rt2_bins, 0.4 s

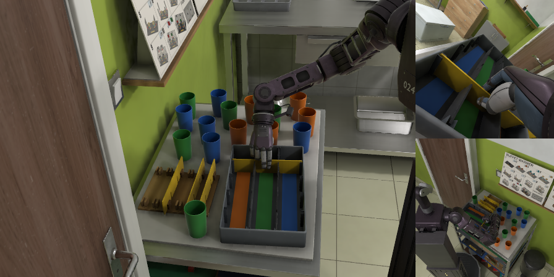R 295 -333 48, 9 13 -99, 53 83 16, 0, tips 12 35 103, 19 44 105, 6 44 105, -8 32 50, -18 33 45. Base. Camera 853 617 934, -30 -76 -58, -91 42 -7

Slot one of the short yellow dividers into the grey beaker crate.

0 128 128 126 127 127 128 254 128 128 128 128 128 128 128 128 128 128 128 128 128 128 128 128 128 128
